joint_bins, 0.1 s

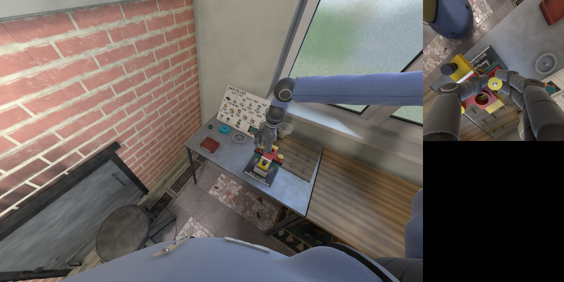R joints 95 49 -110 118 -74 -5 143, 646 -266 1010, 1 0 -100, 97 25 1, 16, tips 0 -20 175, 15 12 176, -15 24 178. Torso joints 862. Base. Head 2 50. Camera 134 -3 1673, 64 3 -77, 4 -100 0

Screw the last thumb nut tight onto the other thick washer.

128 128 128 128 128 128 128 37 128 127 128 128 129 128 128 129 128 128 128 128 128 128 128
